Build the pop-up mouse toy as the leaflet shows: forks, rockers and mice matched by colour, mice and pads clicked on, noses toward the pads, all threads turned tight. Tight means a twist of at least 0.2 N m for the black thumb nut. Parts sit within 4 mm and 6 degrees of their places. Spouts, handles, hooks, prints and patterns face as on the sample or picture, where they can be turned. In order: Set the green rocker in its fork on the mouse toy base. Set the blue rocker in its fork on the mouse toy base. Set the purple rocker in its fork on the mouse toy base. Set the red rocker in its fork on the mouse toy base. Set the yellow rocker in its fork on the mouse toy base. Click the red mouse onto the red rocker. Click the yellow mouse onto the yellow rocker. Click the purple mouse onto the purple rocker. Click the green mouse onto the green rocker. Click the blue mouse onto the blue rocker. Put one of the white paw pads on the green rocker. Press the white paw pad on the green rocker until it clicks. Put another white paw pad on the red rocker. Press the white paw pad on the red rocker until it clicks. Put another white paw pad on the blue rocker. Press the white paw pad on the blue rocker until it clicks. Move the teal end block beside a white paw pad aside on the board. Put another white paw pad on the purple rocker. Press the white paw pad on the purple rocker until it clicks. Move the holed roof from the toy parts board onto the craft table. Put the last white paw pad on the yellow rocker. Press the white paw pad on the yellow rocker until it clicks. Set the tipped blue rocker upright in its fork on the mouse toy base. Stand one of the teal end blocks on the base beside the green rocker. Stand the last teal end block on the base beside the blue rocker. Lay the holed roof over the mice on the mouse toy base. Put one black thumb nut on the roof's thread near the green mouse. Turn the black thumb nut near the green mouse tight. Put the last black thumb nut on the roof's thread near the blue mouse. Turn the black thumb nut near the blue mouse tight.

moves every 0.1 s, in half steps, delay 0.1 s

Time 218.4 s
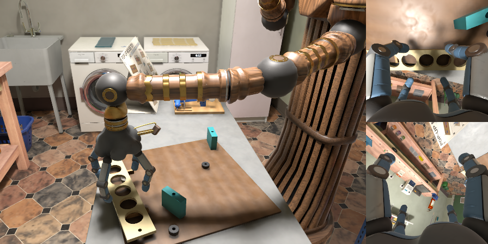C528 R447497567445582483525497403195t500390679i609500679m500609679r391500679e563491532 L456633413501600501594499466126t500573679i573500679m500427679r427500679e560555427

L502496504
L502498504
L502502504
L501508506
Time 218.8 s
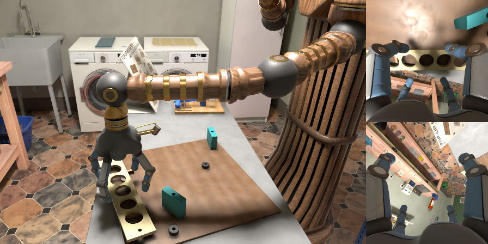C528 R447497567445582483525497403195t500390679i609500679m500609679r391500679e563491532 L456633413500600500594500466126t500573679i573500679m500427679r427500679e560555427

L501520506
L503534505
L502536504t500494500i494500500m500506500r506500500
L502526504t500489500i489500500m500511500r511500500
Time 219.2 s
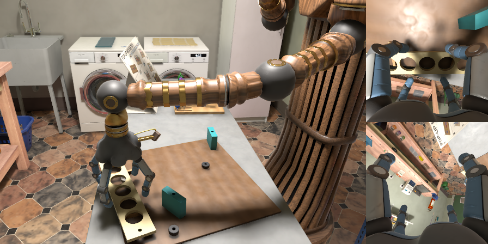C528 R447497567445582483525497403195t500390679i609500679m500609679r391500679e563491532 L456639413501600500594500466126t500573679i573500679m500427679r427500679e559558428

L504512503498498501500t500488500i488500500m500512500r512500500
Lt500497500i496500500m500504500r504500500
L504498503t500495499i491500499m500509499r509500499
Lt500489498i483499497m500518497r518501497
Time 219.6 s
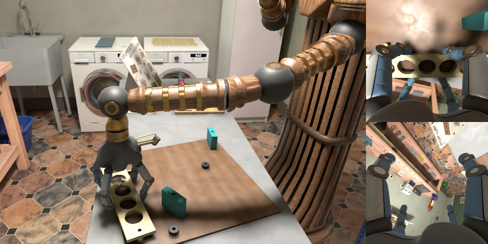C528 R447497567445582483525497403195t500390679i609500679m500609679r391500679e563491532 L456642413500600500594500467110t500565679i565501679m500435679r435499679e559560428

Lt500486497i479499495m500522495r522501495
Lm501520496
Li481498496m503518496r520502496
Lr519503496
Li482497496r519504496
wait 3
Li482496496m504518496r519505496
L505496506
hold
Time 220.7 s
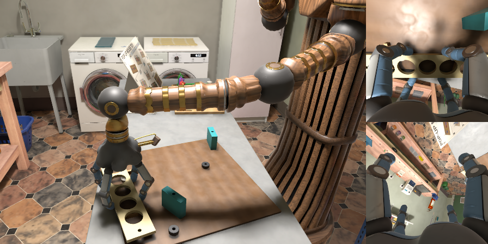C528 R447497567445582483525497403195t500390679i609500679m500609679r391500679e563491532 L455642413500600500594500467105t500563678i562502678m498438678r438498678e559560428

Lm505518496r519506496
hold
hold
L503472505i482495496r519507496e493486508
L503444507e498470501
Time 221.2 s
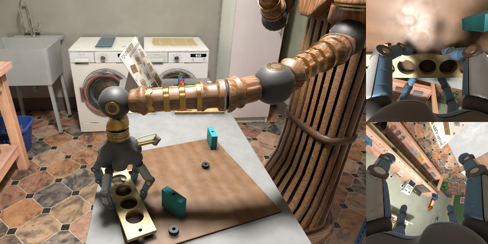C528 R447497567445582483525497403195t500390679i609500679m500609679r391500679e563491532 L456642414500600500594500467105t500563678i562502678m499439678r438499678e559560428

L508420516e499460494
L512410530m506517497r519508496e506460490
L518426547500502500500e507472488
L521456563e508486489
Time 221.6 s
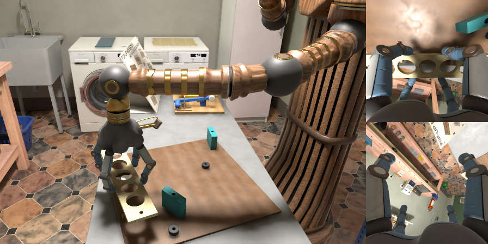C528 R447497567445582483525497403195t500390679i609500679m500609679r391500679e563491532 L457627417500600499594500467105t500563678i562502678m499439678r438499678e562552424

L525480581502502499500e509500491
L530492596502504499500i482494497m507517497r519508496e510510493
L537498611e505510496
L539498621502504499500e500508500
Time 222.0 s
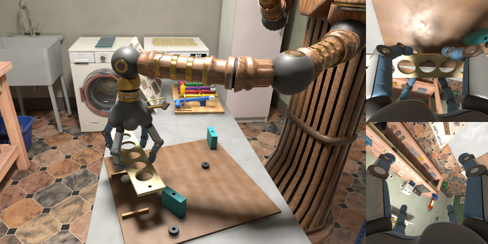C528 R447497567445582483525497403195t500390679i609500679m500609679r391500679e563491532 L462621434499600499594500465105t500563678i562502678m499439678r438499678e566550419

L539498625e493512508
L539498625502504499500i481494496m507518496r519509496e488510512
L539500625e483510517
L540498623501504497500
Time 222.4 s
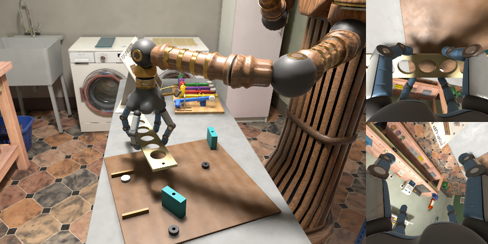C528 R447496567445582483525497403195t500390679i609500679m500609679r391500679e563491532 L470621460499600499593501463105t500563678i562501678m499439678r438499678e567551419

L539496621501504497500i481493496m508517496r519510496
L537500615502504499500e471512531
L530508601e472512531
L526522583502502499500e474516530
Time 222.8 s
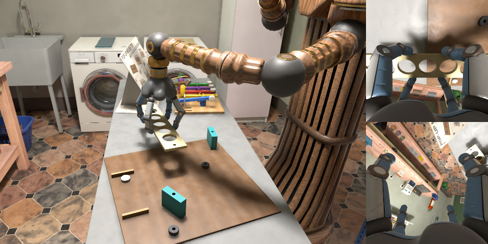C528 R447497567445582483525497403195t500390679i609500679m500609679r391500679e563491532 L479621486499600499592500460105t500563678i562501678m499439678r438500678e562553424

L522554565e481536526
L515576546502502499500e489550523
L510574531m509517496r519511496e493546519
L505558515e497534512
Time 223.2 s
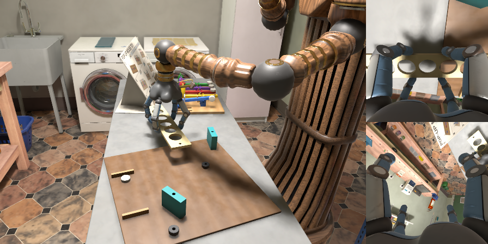C528 R447497567445582483525497403195t500390679i609500679m500609679r391500679e563491532 L483632501500600500591500459105t500563678i562501678m499439678r438500678e558559429

L503542507497500499500e493522514
L503532505495500498500e490514516
L502522504496500500500
L501516502
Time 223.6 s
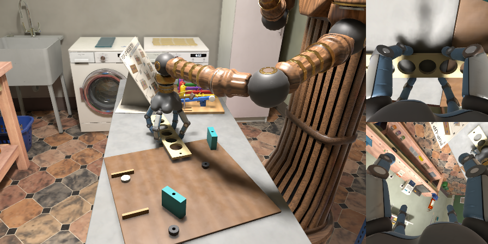C528 R447497567445582483525497403195t500390679i609500679m500609679r391500679e563491532 L484643503501600498591498459105t500563678i562502678m499439678r438500678e557564432

L501508502m510517496r519512495
L503504501
L503504501
hold
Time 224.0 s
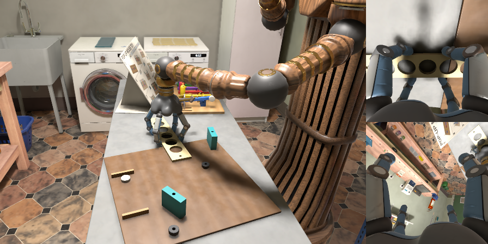C528 R447496567445582483525497403195t500390679i609500679m500609679r391500679e563491532 L484646503501600498591498459105t500563678i562502678m499439678r438500678e557566432

hold
Lt500493499i490496499m504509499r509504499
Lt500499500i499500500m500500501r500500501
Lt500501500i501500500m500499500r499500500
Lt500502500i502500500m501498500r499501500
Lt500502500i502499500m501497500r498501499
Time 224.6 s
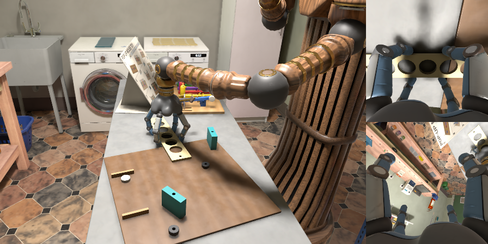C528 R447497567445582483525497403195t500390679i609500679m500609679r391500679e563491532 L484646503501600498591499459107t500565678i563502678m498438678r436499679e558566432

Lt500503500i503499500m501497500r498501500
Lt500507500i509498501m502490500r493501500
Li511498501m502489501r492501500
Lt500503500i512497501m502488501r495500500
Li511498501m502491501
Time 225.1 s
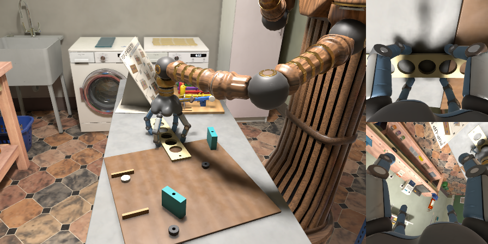C528 R447497567445582483525497403195t500390679i609500679m500609679r391500679e563491532 L484646502501600498591499459122t500572678i567501678m500431678r429500679e558566432

L502492504i509498501
L501468502
L498434496i499500500m500501500
L496404486i495501500m499504500e493446494
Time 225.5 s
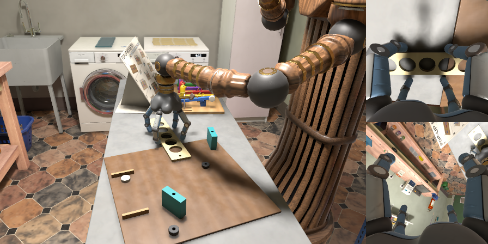C528 R447497567445582483525497403195t500390679i609500679m500609679r391500679e563491532 L483641502501600498591498459128t500572678i577499679m501424679r428500679e557565431

L491400471m499505500e498444490
L483420455e505456487
L476452439t500495501i496500500m500504500r505500501e510472484
L468478422i495500500m500505500
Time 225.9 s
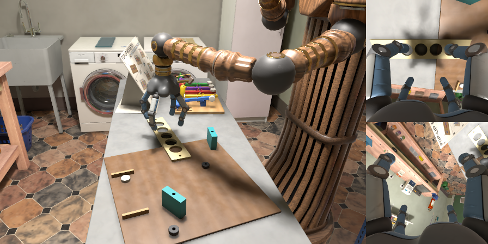C528 R447496567445582483525497403195t500390679i609500679m500609679r391500679e563491532 L480622494500600497591498459124t500572678i572500679m500428679r428500679e558554428

L462494410502500499500t500495500i495500500m500505500r505500500
L459498398t500495500i495500500m500505500r505500500
L457500390501498502500t500495500i495500500m500505500r505500500e512498488
L454498389t500495500i495500500m500505500r505500500e505492496
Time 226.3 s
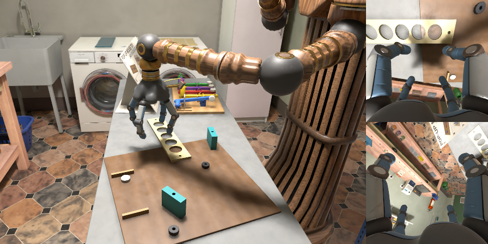C528 R447497567445582483525497403195t500390679i609500679m500609679r391500679e563491532 L471621473502600499591498459112t500565679i567500679m500434679r434500679e562552424

L455496391499498503500t500495500i495500500m500505500r505500500e498492501
L457498394t500495500i495500500m500505500r505500500e493498508
L461500403t500495500i495500500m500505500r505500500e486498513
L466500419499500503500t500495500i495500500m500505500r505500500
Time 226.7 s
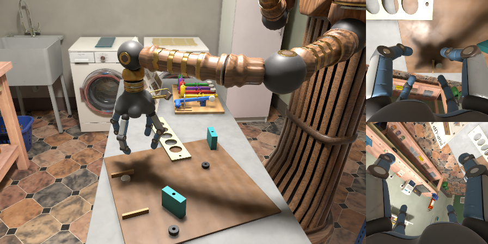C528 R447496567445582483525497403195t500390679i609500679m500609679r391500679e563491532 L461621448501600500592499460100t500559679i561500679m500439679r440500679e563551423

L475518437t500495500i495500500m500505500r506500500
L480544452t500495500i494500500m500505500r506500500
L486560469t500495500i494500500m500506500r506500500
L492558484t500495500i494500500m500506500r506500500
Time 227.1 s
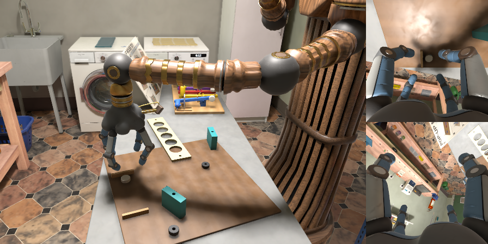C528 R447496567445582483525497403195t500390679i609500679m500609679r391500679e563491532 L456626435501600501592500460089t500553679i556500679m500444679r446500679e560553426

L497540495t500495500i494500500m500506500r506500500
L501518502499498503500t500495500i494500500m500506500r506500500
Lt500495500i494500500m500506500r506500500e492496506
Lt500495500i494500500m500506500r506500500
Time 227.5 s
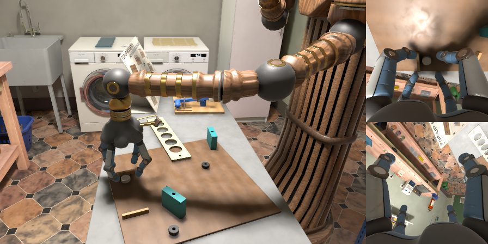C528 R447497567445582483525497403195t500390679i609500679m500609679r391500679e563491532 L455636432500600500592500461075t500546679i548500679m500452679r453500679e559558428

Lt500495500i494500500m500506500r506500500
Lt500495500i494500500m500506500r506500500
Lt500495500i494500500m500506500r506500500
Lt500495500i494500500m500506500r506500500
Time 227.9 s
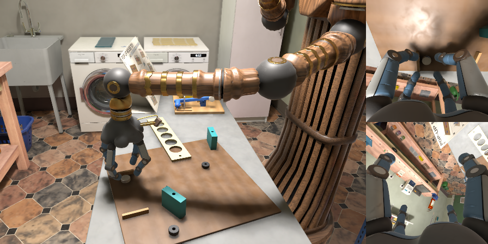C528 R447497567445582483525497403195t500390679i609500679m500609679r391500679e563491532 L455635432500600500592500461061t500540679i541500679m500459679r460500679e559556427

L502498504t500495500i494500500m500506500r506500500
Lt500495500i494500500m500506500r506500500
Lt500495500i494500500m500506500r506500500
Lt500495500i494500500m500506500r506500500
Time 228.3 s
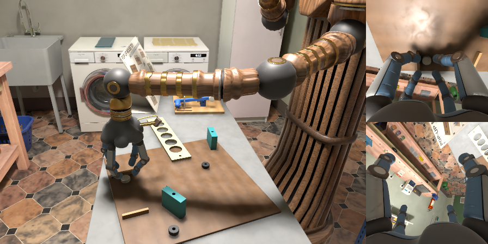C528 R447497567445582483525497403195t500390679i609500679m500609679r391500679e563491532 L454636432500600500592500461048t500534679i534500679m500466679r467500679e559556427

Lt500495500i494500500m500506500r506500500
Lt500495500i494500500m500506500r506500500
Lt500495500i494500499m500506499r506500499
Lt500495500i494500499m500506499r507500499
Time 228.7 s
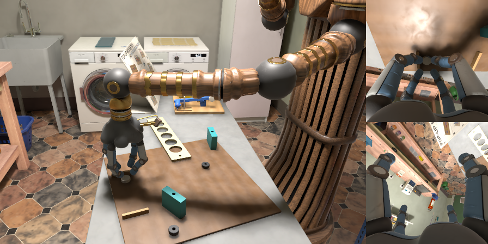C528 R447497567445582483525497403195t500390679i609500679m500609679r391500679e563491532 L454636432500600500592500461035t500527679i528500679m500472679r474500680e559556427

Lt500495500i494500500m500506500r506500500
Lt500495500i495500500r505500500
Lt500495500i495500500m500505500r505500500
Lt500495500i494500500m500506500r506500500
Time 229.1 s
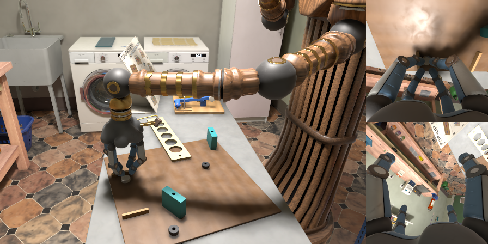C528 R447497567445582483525497403195t500390679i609500679m500609679r391500679e563491532 L454636432500600500592500461023t500521679i521500679m500478679r480500679e559556427

Lt500495500i495500500m500506500r506500500
Lt500495500i494500500m500506500r506500500
Lt500495500i494500500m500506500
Lt500497498i494500497m500506497r506500497
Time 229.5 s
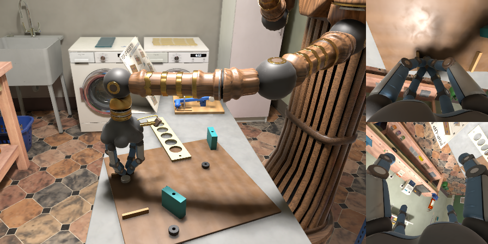C528 R447497567445582483525497403195t500390679i609500679m500609679r391500679e563491532 L454636432500600500592500461011t500515679i515500679m500485679r487500680e559556427

Lt500498499i497500499m500503499r501500499
Lt500498500
hold
Li499500500
hold
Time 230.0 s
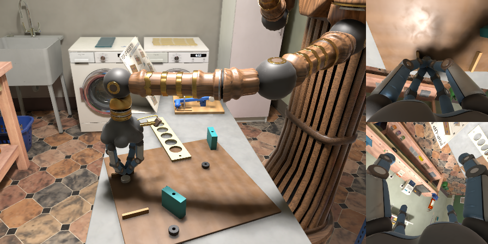C528 R447497567445582483525497403195t500390679i609500679m500609679r391500679e563491532 L454636432500600500592500461006t500513679i513500679m500487679r488500679e559556427

hold
L501512502
L500526500
L500530500
L502522499
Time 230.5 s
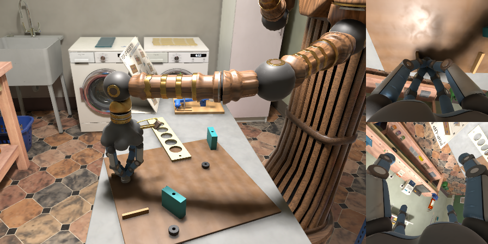C528 R447497567445582483525497403195t500390679i609500679m500609679r391500679e563491532 L454639432500600500592500461006t500513679i513500679m500487679r488500679e559558428

L503510501
L504504500
L506504495
L508504489
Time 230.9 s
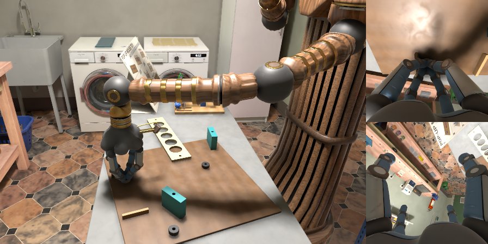C528 R447496567445582483525497403195t500390679i609500679m500609679r391500679e563491532 L454641432500600500592500461005t500512679i512500679m500487679r488500679e559560429

L512504483
L513504481
L512504483m499502500
L509504487i499500500
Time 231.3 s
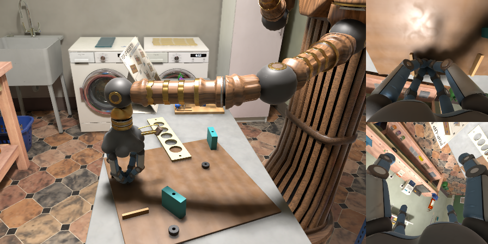C528 R447497567445582483525497403195t500390679i609500679m500609679r391500679e563491532 L456641428499600500592501461005t500512679i512500679m500488679r488500679e561560427

hold
Li499500500
L504496503
L504488503t500502500i502500500m500498500r498500500
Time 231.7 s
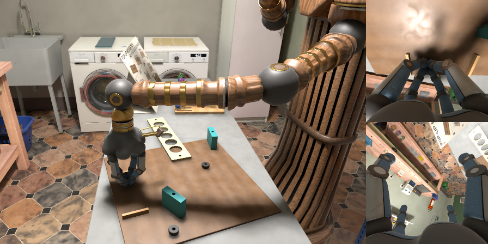C528 R447497567445582483525497403195t500390679i609500679m500609679r391500679e563491532 L456641426499600500592501461004t500513679i512500679m500488679r487500679e561560426

L502480504t500507499i507500499m500492499r493500499
L503476505t500514500i513500499m500487499r488500499
L503478505t500516500i517500500m500483500r484500500
L502484504t500511500
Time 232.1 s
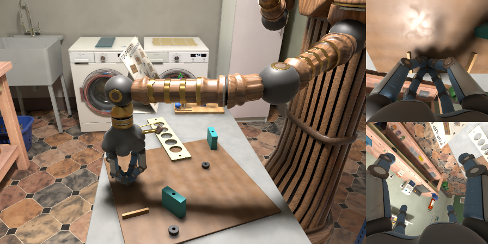C528 R447497567445582483525497403195t500390679i609500679m500609679r391500679e563491532 L456638427500600500592500461017t500519679i517500678m500483678r482500678e562559425

L502490504
L501494502
Li501500500
L502496504
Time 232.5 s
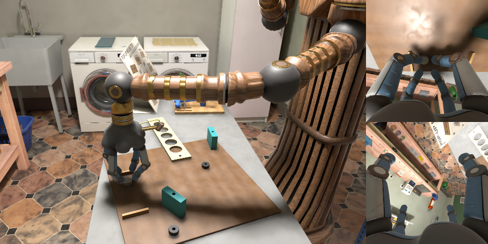C528 R447497567445582483525497403195t500390679i609500679m500609679r391500679e563491532 L456636427500600500592500461040t500530679i530500679m500470679r470500679e561558425

hold
hold
hold
hold
L502504508t500498499i498500499m500503499r502500499
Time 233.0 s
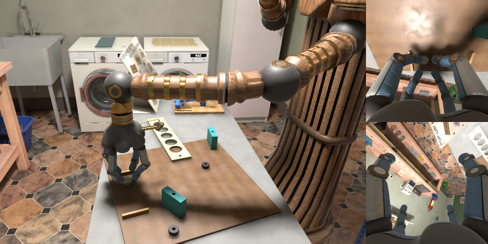C528 R447497567445582483525497403195t500390679i609500679m500609679r391500679e563491532 L456636427500600500592500461041t500530679i530500679m500470679r470500679e561558425

L501514513t500495498i493500497m500507497r507500497
L501526513t500499500i499500500m500502500r501500500e485510516
L502534510t500497499i496500498m500504498r504500498
L503528505t500495498i493500497m500507497r507500497
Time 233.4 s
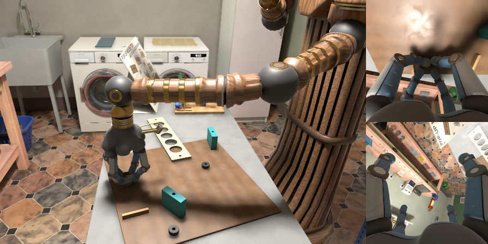C528 R447496567445582483525497403195t500390679i609500679m500609679r391500679e563491532 L456641429500600500592500461034t500527678i527500677m500473678r473500677e561559426

L502520504t500501501i502500501m500498501r498500501
hold
L504500503i506500503m500493503r494500503
Lt500501502i501500502m500500502r500500502
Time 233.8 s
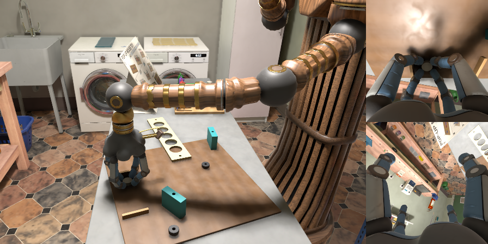C528 R447497567445582483525497403195t500390679i609500679m500609679r391500679e563491532 L456644429500600500592500461032t500526678i527500678m500474678r473500678e561561427

Lt500497501i497500501m500503501r503500501
Lr504500501
Lt500499499i499500499m500502499r502500499
Lt500496498i494500497m500507497r506500497
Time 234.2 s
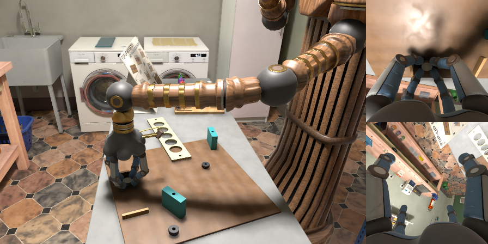C528 R447497567445582483525497403195t500390679i609500679m500609679r391500679e563491532 L456644429500600500592500461029t500523679i525500679m500475679r475500679e561561427

Lt500493497i490500495m500511495r510500495
Lt500492497i488500495m500512495r511500495
Li491500496
hold
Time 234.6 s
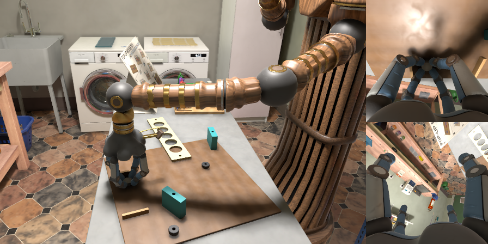C528 R447497567445582483525497403195t500390679i609500679m500609679r391500679e563491532 L456644429500600500592500461025t500522678i522500677m500478678r478500677e561561427

hold
L502476504
L503450505
L508418516500502500500
L516400530e504454489
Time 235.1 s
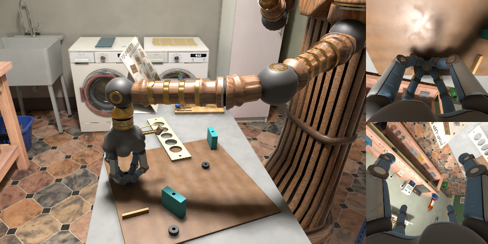C528 R447497567445582483525497403195t500390679i609500679m500609679r391500679e563491532 L456639429500600500592500461025t500522678i522500677m500478678r478500677e561559426

L525412544500502500500e507456486
L533442560
L541472578501504497500
L547490595501506497500
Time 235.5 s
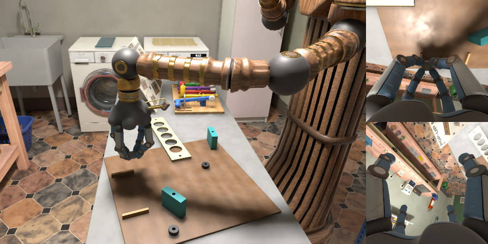C528 R447496567445582483525497403195t500390679i609500679m500609679r391500679e563491532 L461622438499600500591500460025t500522678i522500677m500478678r478500677e565551421

L556498609502506499500e511506490
L562498617502506499500
L565496620501506497500
L565498624501506497500e488512512
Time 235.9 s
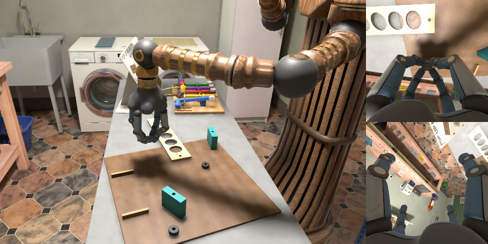C528 R447497567445582483525497403195t500390679i609500679m500609679r391500679e563491532 L472621460499600499590501456024t500522678i522500677m500478678r478500677e568551418

L563500625502508499500e482508517
L562500623502508499500e479510521
L564500622501506497500e474510525
L564498622501506497500e467510533
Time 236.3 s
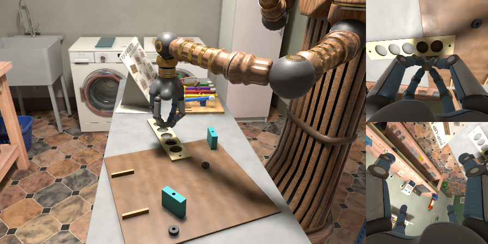C528 R447497567445582483525497403195t500390679i609500679m500609679r391500679e563491532 L486621487499600499587501451024t500522678i522500677m500478678r478500677e566553420

L564498622501506497500e463514539
L564498622502506499500e460510546
L564500622502506499500t500492496r508500497e459508548
L564500622501508497500e453512560
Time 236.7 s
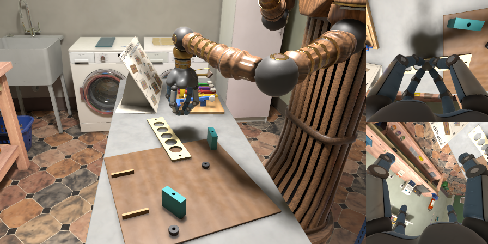C528 R447497567445582483525497403195t500390679i609500679m500609679r391500679e563491532 L500620513499600499585500447024t500522678i522500677m500478678r478500677e559554428

L561498621501508497500e450510568
L561498621502506499500e452506571
L563498621502506499500e452506578
L563498621502506499500e453510588
